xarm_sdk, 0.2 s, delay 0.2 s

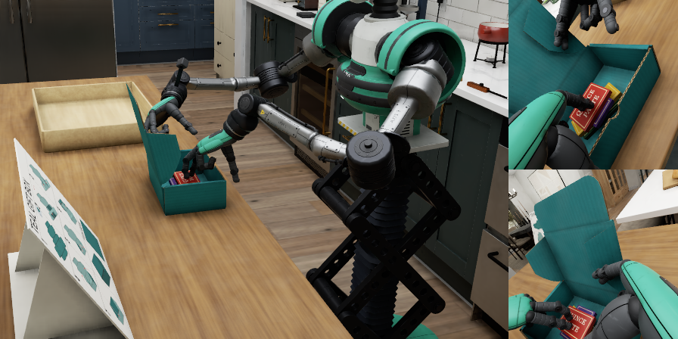R 552 -101 983, -23 85 -48, 97 26 0, 96, tips 15 -12 123, 24 105 125, 7 105 126, -10 40 66, -21 39 60. L 477 25 911, 0 1 -100, -87 49 0, 96, tips 15 12 123, 24 -106 124, 6 -112 124, -10 -40 66, -22 -40 59. Base. Camera 845 1466 1552, -29 -88 -39, -95 30 2
right.set_servo_cartesian([552.0, -100.8, 983.3, -179.8, -61.6, 104.9])
right.set_gripper_position(850)
right.move_thumb(14.7, -11.9, 123.1)
right.move_index(23.6, 105.0, 124.5)
right.move_middle(6.6, 105.0, 126.0)
right.move_ring(-9.9, 40.3, 65.9)
right.move_little(-21.1, 38.8, 59.6)
left.set_servo_cartesian([477.0, 25.3, 911.2, 179.7, 0.3, -119.3])
left.set_gripper_position(850)
left.move_thumb(14.8, 11.9, 122.8)
left.move_index(24.0, -105.8, 124.2)
left.move_middle(6.1, -112.5, 123.8)
left.move_ring(-9.7, -40.1, 65.9)
left.move_little(-21.6, -39.5, 59.2)
base.move(0.0, 0.0, 0.0)

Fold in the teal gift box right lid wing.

right.set_servo_cartesian([496.1, -104.0, 984.0, -180.1, -61.4, 99.1])
right.move_thumb(14.6, -11.9, 123.4)
right.move_index(23.6, 105.8, 124.6)
right.move_middle(6.6, 111.0, 124.0)
right.move_ring(-10.0, 39.6, 65.3)
right.move_little(-20.9, 38.8, 59.6)
left.set_servo_cartesian([474.1, 26.4, 901.4, 177.0, -0.1, -119.3])
left.set_gripper_position(801)
left.move_thumb(14.8, 12.2, 123.6)
left.move_index(23.9, -106.0, 124.5)
left.move_middle(6.3, -96.8, 126.8)
left.move_ring(-9.7, -40.2, 66.0)
left.move_little(-21.5, -39.5, 59.3)
